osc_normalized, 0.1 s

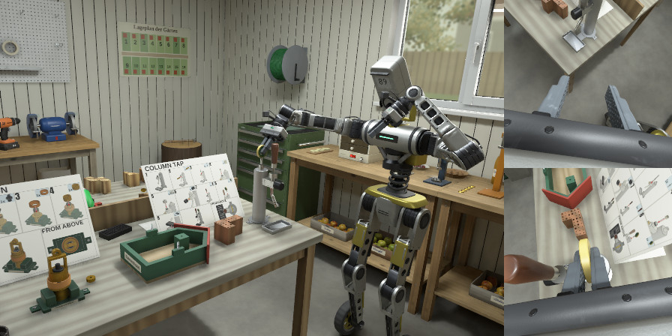R 667 -210 315, 67 7 -74, 11 -99 0, 9. L 369 107 425, 45 -50 -75, -74 -67 0, 52. Base. Camera 1643 1047 672, -57 -78 -26, -81 58 4

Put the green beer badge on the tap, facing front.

[0.002, 0.001, -0.029, 0.000, 0.000, 0.000, 1.00, 0.000, 0.000, 0.000, 0.000, 0.000, 0.000, 0.06, 0.000, 0.000, 0.000]
